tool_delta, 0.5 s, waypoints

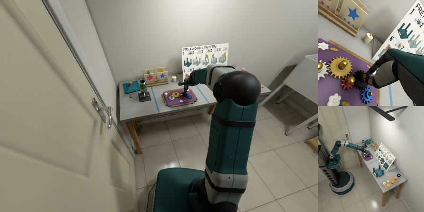R 201 567 648, 0 100 1, 4 -1 100, 0, tips 15 37 124, 16 54 125, 6 43 72. Base. Head 8 49. Camera 622, 0 75 66, 100 0 0

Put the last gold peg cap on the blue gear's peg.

R500500481501500500512t501490500i499511500m500500502 B500500500
